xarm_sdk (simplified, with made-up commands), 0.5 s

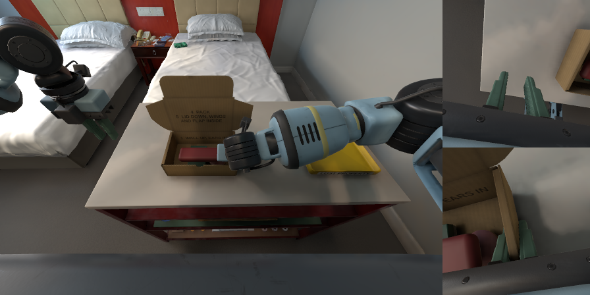R 510 -46 842, 56 0 -83, -2 -100 -1, 10. L 481 310 974, 0 -1 -100, -2 -100 1, 26. Base. Head 0 52. Camera 198 0 1272, 62 0 -78, 0 -100 0
right.set_servo_cartesian([509.7, -45.8, 841.9, -179.4, -34.0, -1.5])
right.set_gripper_position(77)
left.set_servo_cartesian([480.9, 310.4, 973.7, 179.7, 0.1, -0.9])
left.set_gripper_position(202)
base.move(0.0, 0.0, 0.0)
head.move(0.0, 51.6)

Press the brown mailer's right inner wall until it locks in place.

right.set_servo_cartesian([510.6, -46.1, 847.6, -180.0, -35.1, -1.7])
right.set_gripper_position(170)
left.set_servo_cartesian([483.1, 310.8, 973.0, 179.6, 0.2, -0.9])
base.move(0.0, -0.1, 0.0)
head.move(0.1, 51.5)
